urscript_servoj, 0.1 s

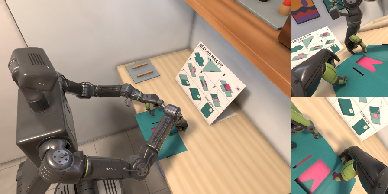R joints 59 9 -48 67 37 -86 22, 591 -58 26, -26 -8 -96, 92 27 -27, 36, tips 15 11 124, 15 81 125, 6 43 74, -10 40 67, -21 39 60. L joints 24 27 -32 106 31 -44 21, 551 71 50, 34 -41 -85, -83 29 -47, 37, tips 15 -10 124, 15 -82 125, 6 -43 74, -10 -40 66, -21 -39 59. Torso joints 423. Base. Camera 226 -638 1062, 22 63 -75, 94 -34 -1
servoj([1.0227, 0.1597, -0.8298, 1.1654, 0.6507, -1.4993, 0.3803]) # right
rq_move(159) # right
set_thumb([0.015, 0.011, 0.124]) # right
set_index([0.015, 0.081, 0.125]) # right
set_middle([0.006, 0.043, 0.074]) # right
set_ring([-0.010, 0.040, 0.067]) # right
set_little([-0.021, 0.039, 0.060]) # right
servoj([0.4255, 0.4775, -0.5540, 1.8483, 0.5465, -0.7619, 0.3740]) # left
rq_move(156) # left
set_thumb([0.015, -0.010, 0.124]) # left
set_index([0.015, -0.082, 0.125]) # left
set_middle([0.006, -0.043, 0.074]) # left
set_ring([-0.010, -0.040, 0.066]) # left
set_little([-0.021, -0.039, 0.059]) # left
set_torso([0.423])
set_base([0.000, 0.000, 0.0000])

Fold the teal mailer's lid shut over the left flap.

servoj([1.0176, 0.1646, -0.8295, 1.1794, 0.6518, -1.5053, 0.3833]) # right
rq_move(162) # right
set_thumb([0.015, 0.011, 0.125]) # right
set_index([0.016, 0.078, 0.125]) # right
set_ring([-0.011, 0.040, 0.066]) # right
servoj([0.4218, 0.4776, -0.5554, 1.8455, 0.5456, -0.7551, 0.3714]) # left
rq_move(155) # left
set_thumb([0.014, -0.011, 0.124]) # left
set_index([0.015, -0.081, 0.125]) # left
set_middle([0.006, -0.044, 0.074]) # left
